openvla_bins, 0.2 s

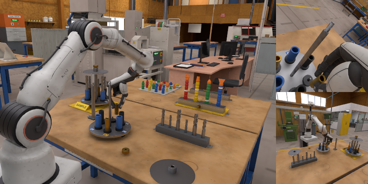R -118 71 1219, -5 96 27, -96 -12 25, 13, tips 22 47 176, 34 81 178, 9 82 177, -15 61 80, -31 59 73. Base. Camera 539, 3 -96 -28

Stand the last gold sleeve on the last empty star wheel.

114 134 125 129 121 125 0 128 128 128 128 128 128 128 128 128 128 128 128 128 128 128 128 128 128
